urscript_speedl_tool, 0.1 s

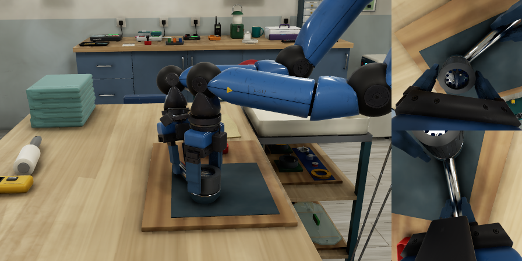R -36 441 934, 12 95 -28, -92 0 -39, 24. L 17 410 811, 0 100 0, 51 0 86, 84. Base. Camera 473, 0 34 94, 100 1 0

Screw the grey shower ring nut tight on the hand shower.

speedl(in_tool([0.000, 0.000, 0.000, 0.00, 0.00, 0.00]), a=5) # right
rq_move(223) # right
speedl(in_tool([0.000, -0.003, -0.004, 0.00, 0.00, 0.00]), a=5) # left
rq_move(96) # left
set_base([0.000, 0.000, 0.00])
